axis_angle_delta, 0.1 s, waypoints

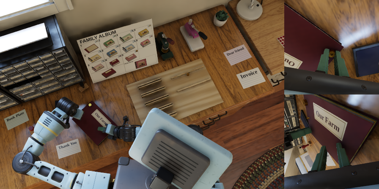R 378 318 51, 11 79 -61, -8 -60 -79, 24. L 434 478 43, -1 1 -100, 23 97 1, 14. Base. Camera 142 62 1435, 32 5 -95, 14 -99 0

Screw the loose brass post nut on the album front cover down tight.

right position: 0.0 0.0 -0.4; rotation: -0.99 0.12 -0.11 0.7; gripper: 2.6
left position: 0.0 0.0 0.0; rotation: 0.00 0.00 1.00 16.0; gripper: 2.0
base: 0.0 0.0 0.0
